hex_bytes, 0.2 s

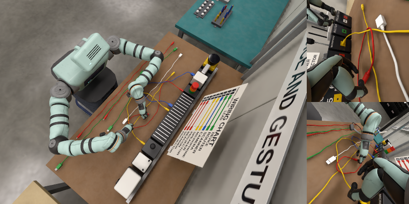R -90 920 178, 5 100 -4, 58 0 81, 13, tips 14 21 90, 14 57 92, 5 37 63. L 13 1002 318, 41 91 1, -6 2 100, 10, tips 15 -23 90, 15 -56 92, 5 -36 62. Base. Camera 1025, 5 93 37, 100 -6 0

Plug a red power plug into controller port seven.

800800800800800800D5F80080080080080080080080080085A80A8BE800800800DF0800800800800800800800800800800800800
